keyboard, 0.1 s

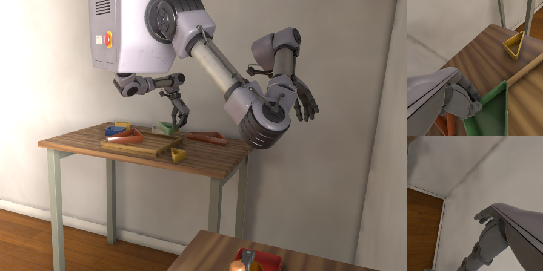R 275 186 1072, 10 97 -22, 82 5 57, 96, tips 15 -12 123, 26 105 124, 5 106 125, -16 106 122, -40 102 103. L -122 384 1808, -24 97 11, -88 -26 39, 0, tips 15 -39 124, 21 -53 125, 5 -52 125, -12 -42 56, -28 -40 51. Base. Camera 489, 1 23 97, 100 -5 0

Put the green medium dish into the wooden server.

L> f4 k1 e1
